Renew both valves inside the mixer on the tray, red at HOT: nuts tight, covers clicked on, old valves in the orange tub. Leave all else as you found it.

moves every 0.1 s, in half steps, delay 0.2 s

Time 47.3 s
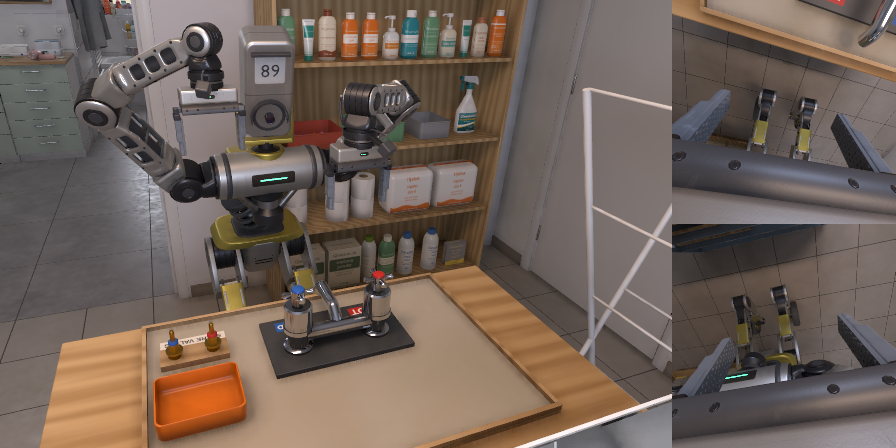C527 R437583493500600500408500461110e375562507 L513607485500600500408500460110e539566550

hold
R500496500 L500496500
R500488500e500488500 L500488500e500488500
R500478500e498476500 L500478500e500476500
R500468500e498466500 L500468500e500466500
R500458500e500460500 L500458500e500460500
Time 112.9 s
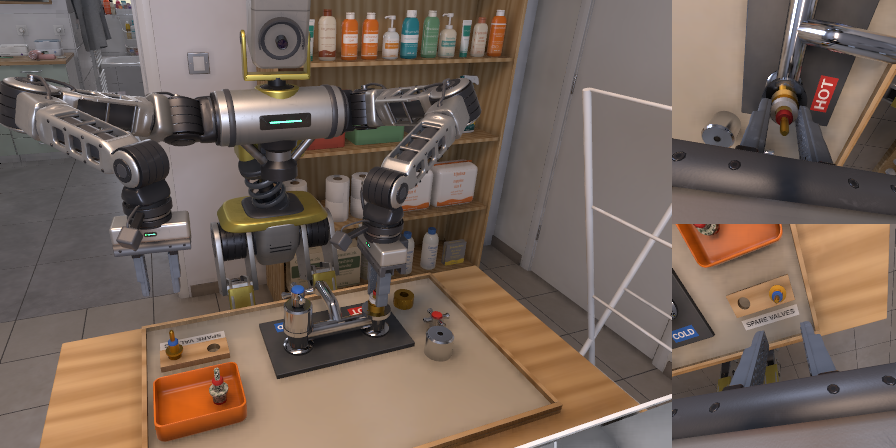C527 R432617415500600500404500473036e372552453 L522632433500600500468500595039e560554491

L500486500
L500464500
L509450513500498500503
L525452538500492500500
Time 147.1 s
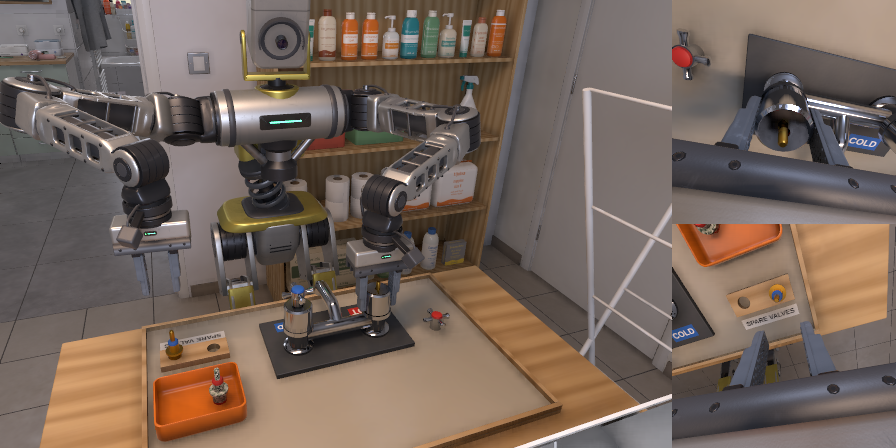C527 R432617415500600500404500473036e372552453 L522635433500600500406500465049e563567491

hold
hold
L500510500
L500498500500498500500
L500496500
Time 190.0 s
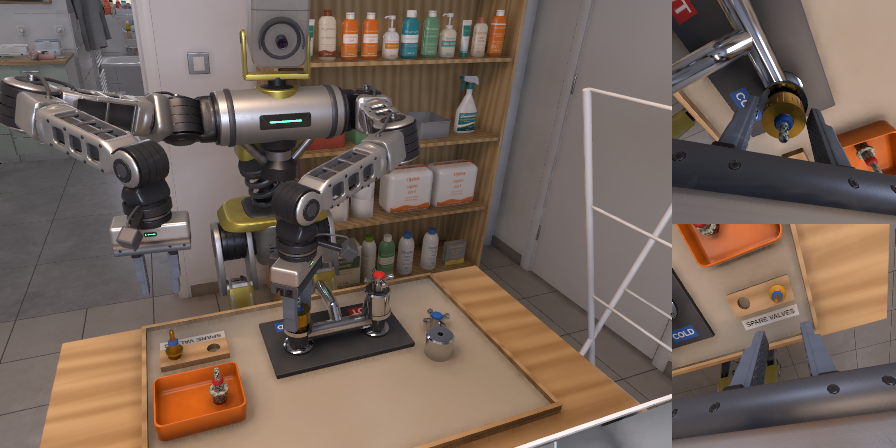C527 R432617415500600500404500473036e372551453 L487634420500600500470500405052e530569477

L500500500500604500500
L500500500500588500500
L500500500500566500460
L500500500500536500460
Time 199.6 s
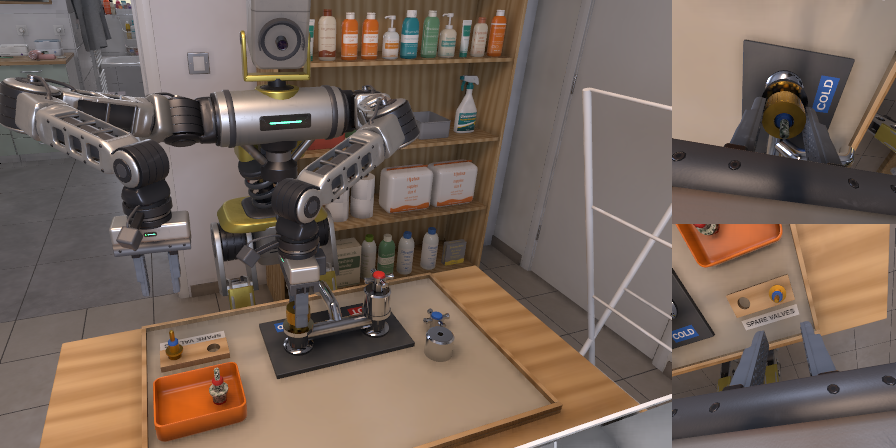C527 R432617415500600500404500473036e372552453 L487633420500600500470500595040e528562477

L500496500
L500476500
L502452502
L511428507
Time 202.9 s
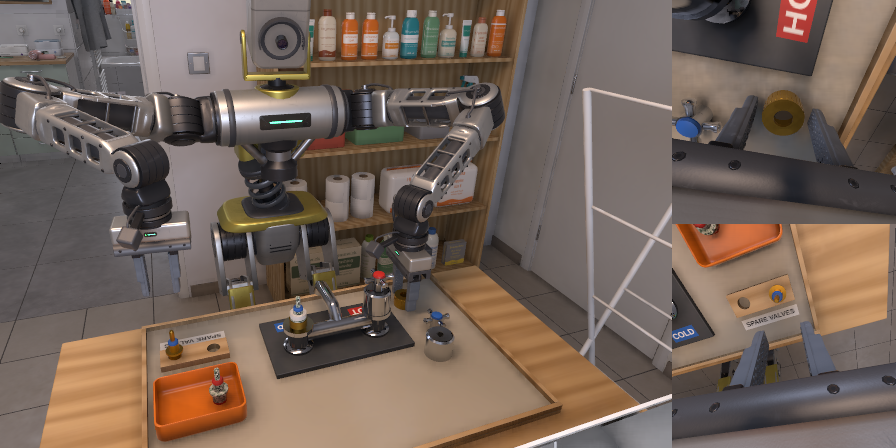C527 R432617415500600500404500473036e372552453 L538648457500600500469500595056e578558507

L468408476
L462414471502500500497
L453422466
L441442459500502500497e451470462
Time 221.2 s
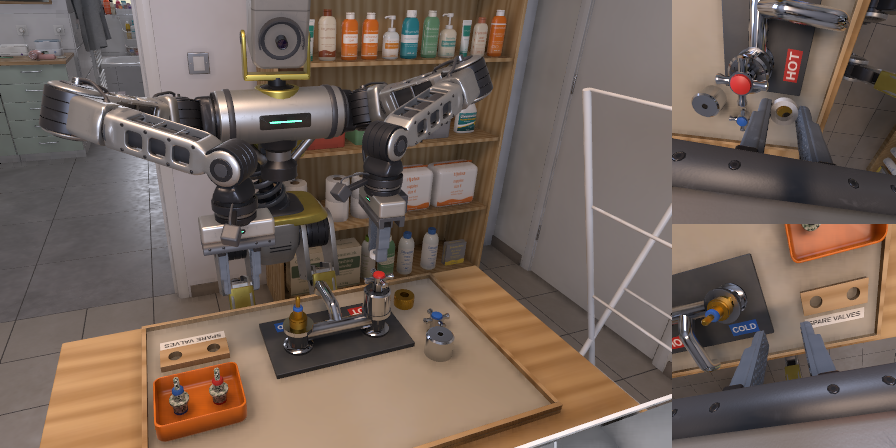C527 R461617418501600500406500465036e394550442 L520616444500600500471500596028e565544498

R403500492e427516538 L417508438
R421500494 L419508440
R446500496 L423508444
R474500498 L438506455
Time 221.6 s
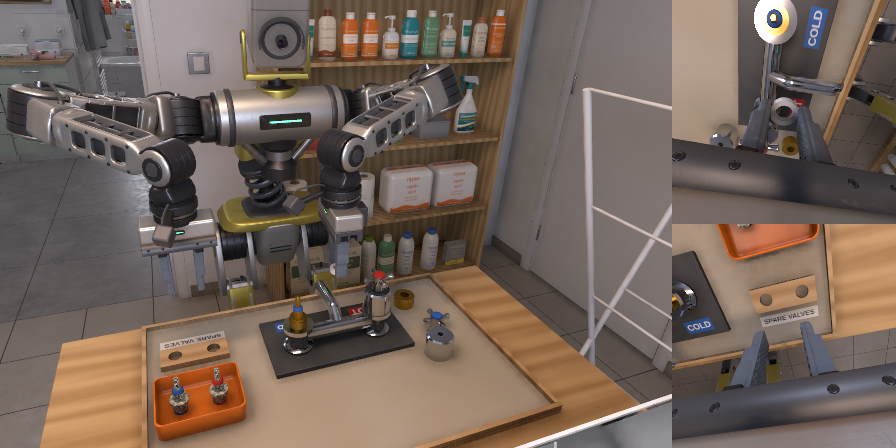C527 R441617416501600500406501465036e375554450 L504616433500600501471499596028e546548485

L457506467
L478504482
hold
R500500500
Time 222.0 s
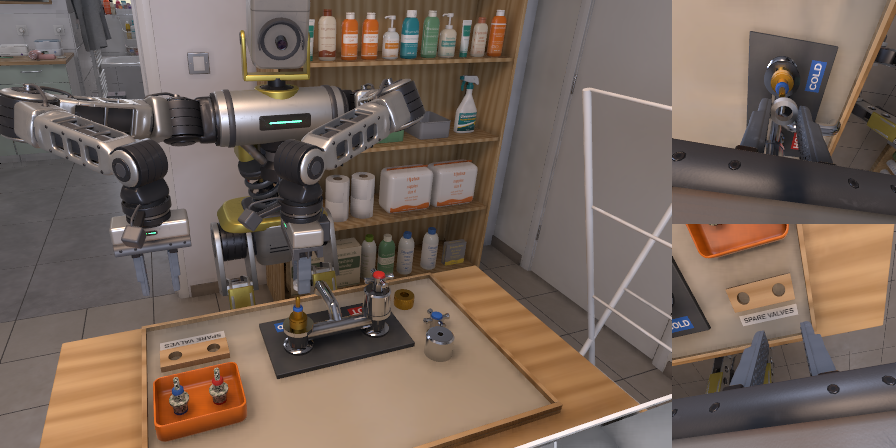C527 R431617415500600500406500465036e370555453 L488618421500600500471500596028e529554479

hold
L502502500
L502516500
L500530500
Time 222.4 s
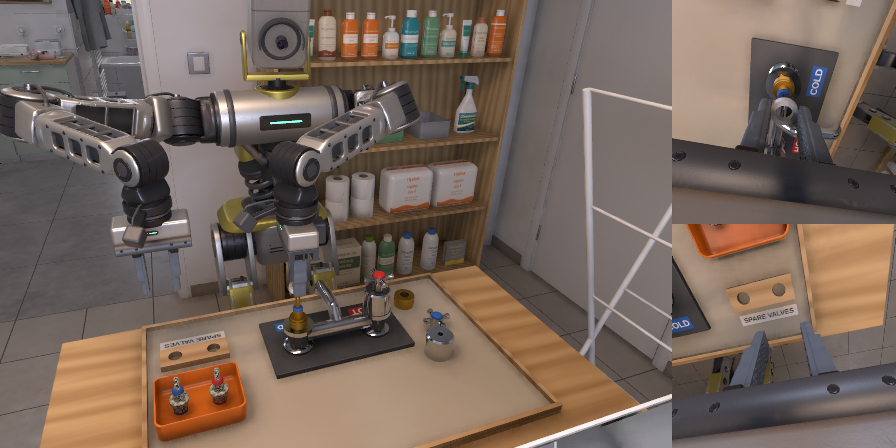C527 R431617415500600500406500465036e370555453 L487618420500600500471500596028e528554479

L500538500
L500538500
L500534500
L500528500
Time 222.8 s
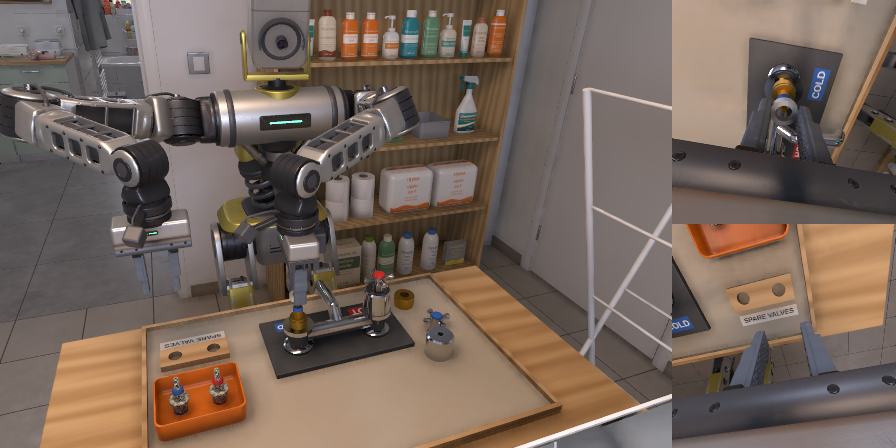C527 R431617415500600500406500465036e370555453 L487623420500600500471500596028e528557478

L500526500
L500524500
hold
L500504500
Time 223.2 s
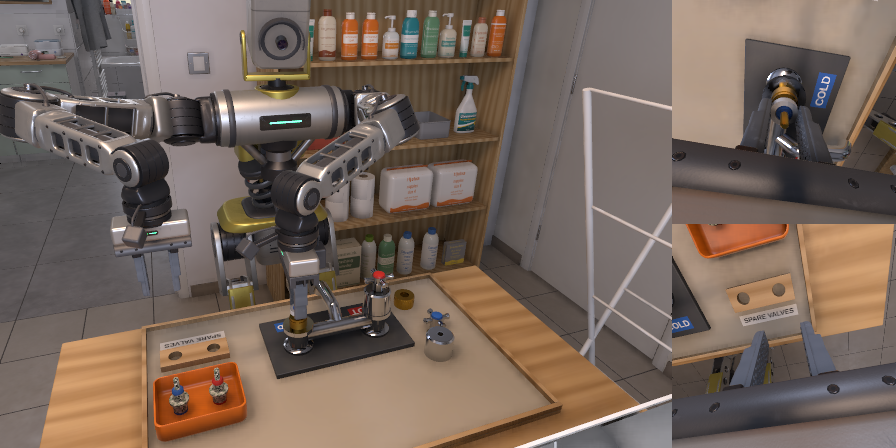C527 R431617415500600500406500465036e370555453 L487629420500600500471500596028e528560478

hold
L500502500
L500502500500500500516
hold
hold
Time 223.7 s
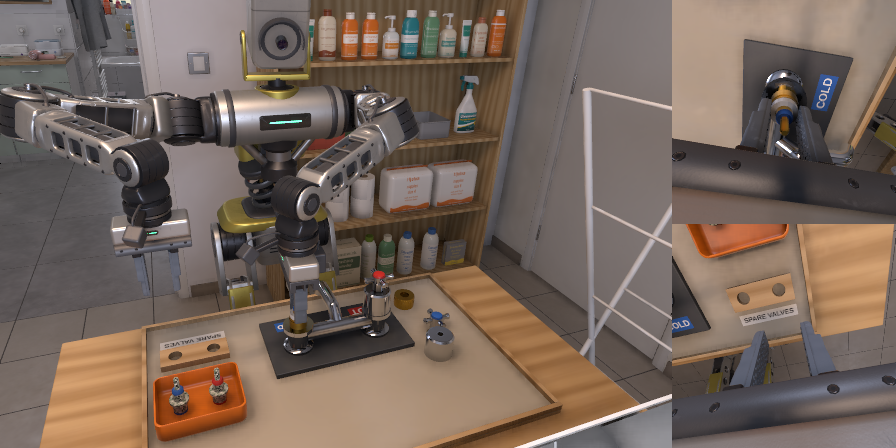C527 R431617415500600500406500465036e370555453 L487632420500600500471500596028e528561477

hold
L500496500
L500478500
L502458502
L523446516
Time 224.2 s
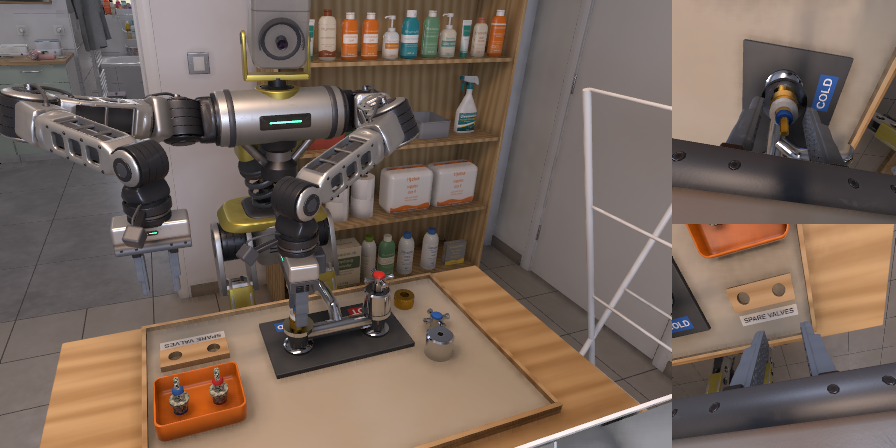C527 R431617415500600500406500465036e370555453 L487632420500600500471500596044e528561477

L547446532500498500504
L566458547
L575472554
L579480558
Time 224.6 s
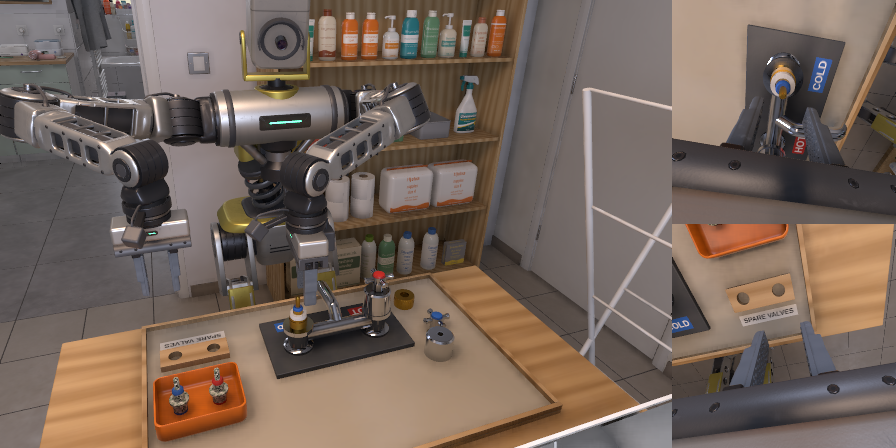C527 R431617415500600500406500465036e370555453 L492621424500600499471501596048e535553480

L581486560502500500504
L583492560502498500500
L583498558e573484558
L581510558e567492559
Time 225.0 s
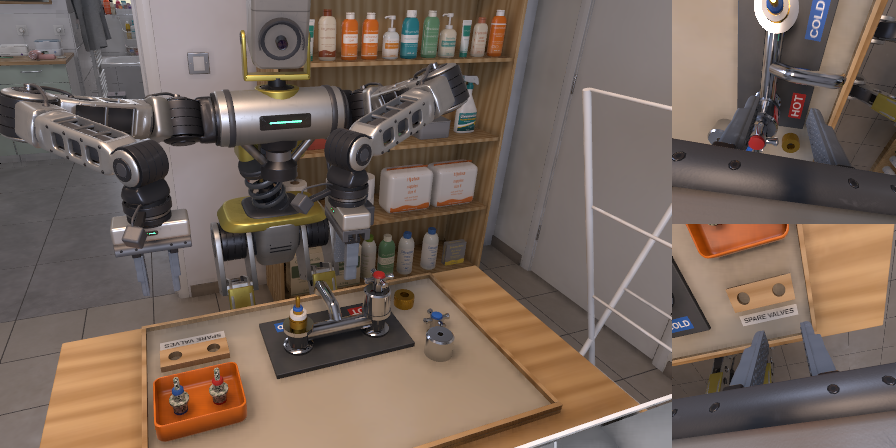C527 R431617415500600500406500465036e370555453 L509616436500600499471501596052e555546490

L576524554502500500503e563504557
L564550545
L549574536500498500500
L538586529
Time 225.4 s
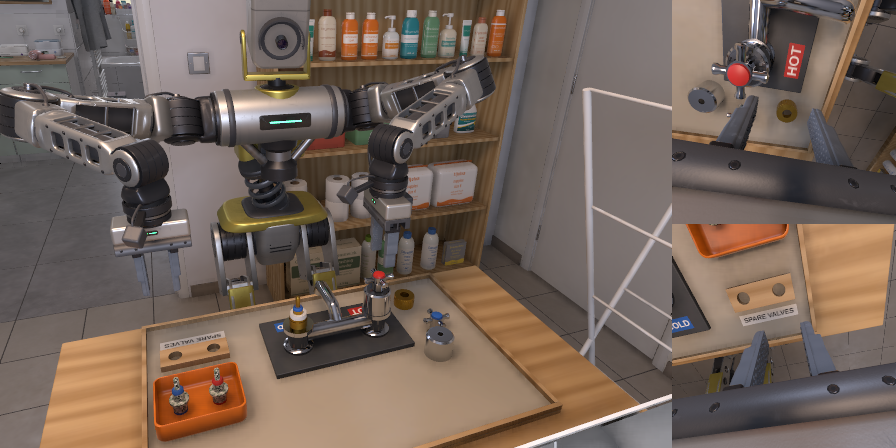C527 R431617415500600500406500465036e370555453 L525617447500600500470500595055e570545503

L534584525
L528566520
L519546513
L511524507
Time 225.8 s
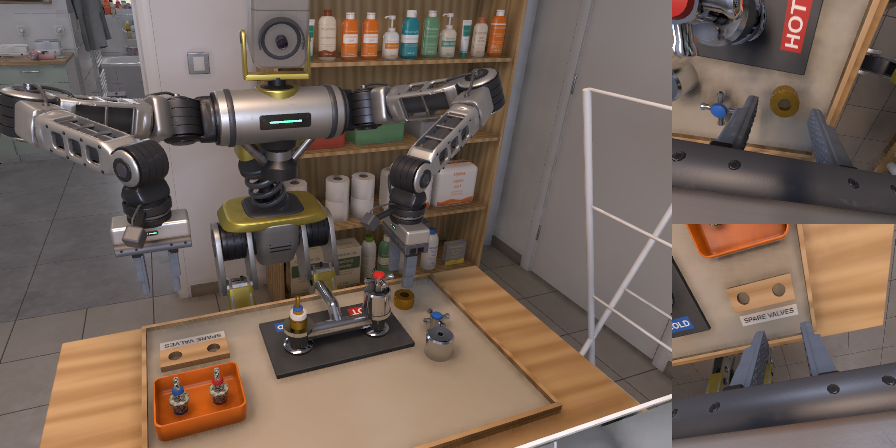C527 R431617415500600500406500465036e370555453 L535633455500600500469500595055e577553508

hold
hold
hold
L500518498
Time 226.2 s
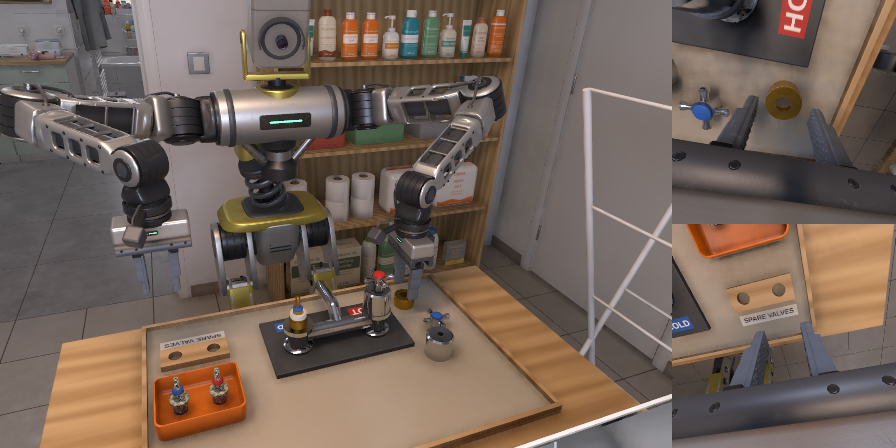C527 R431617415500600500406500465036e370555453 L539642457500600500469500595055e579556509

L500538498
L500542500
L500534500
L500518500
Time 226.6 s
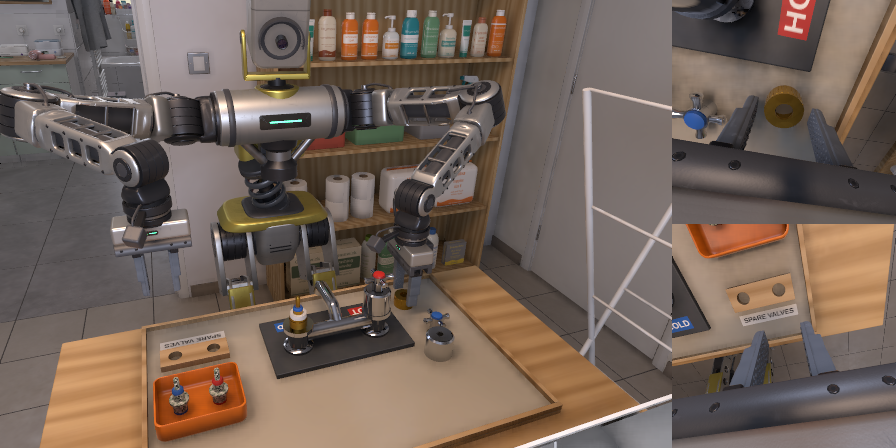C527 R431617415500600500406500465036e370555453 L539647457500600500469500595055e578558508

hold
hold
L500500500500500500460
L500500500500500500460
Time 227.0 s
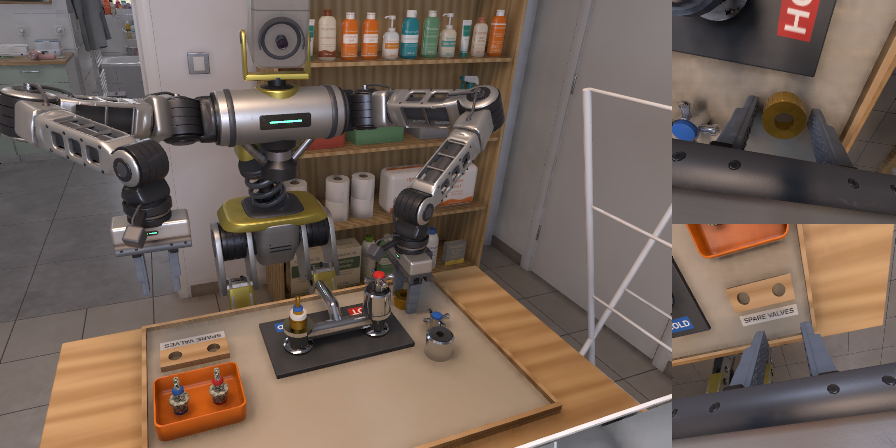C527 R431617415500600500406500465036e370555453 L539651457500600500469500595055e578560507

L500500500500500500461
hold
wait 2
L494480496
L485458491e492474497
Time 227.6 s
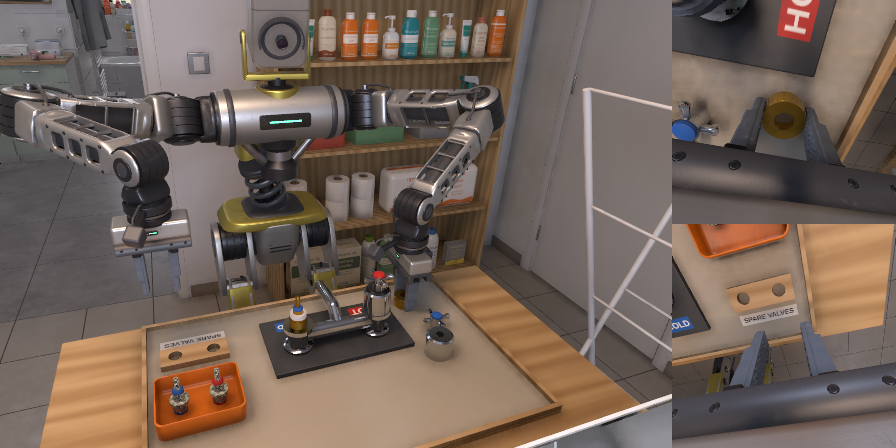C527 R431617415500600500406500465036e370555453 L539651457500600500469500595040e578560507

L477434484e485462493
L472416480
L470408478
L468408476
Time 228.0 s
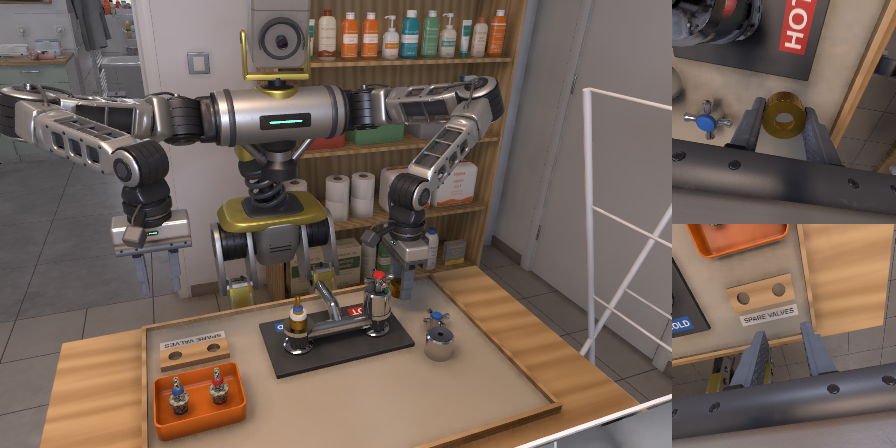C527 R431617415500600500406500465036e370555453 L535640455500600500469500595040e576556506

L468408476
L464416473502502500500
L447448460
L428482448
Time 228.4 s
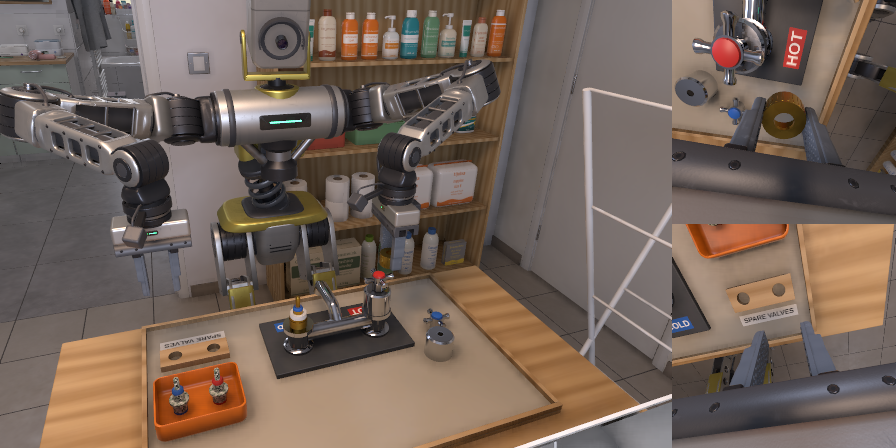C527 R431617415500600500406500465036e370555453 L528620450500600500469500595040e572547505

L419498442
L417502442498502500500
R500500500 L419504442
L419508442
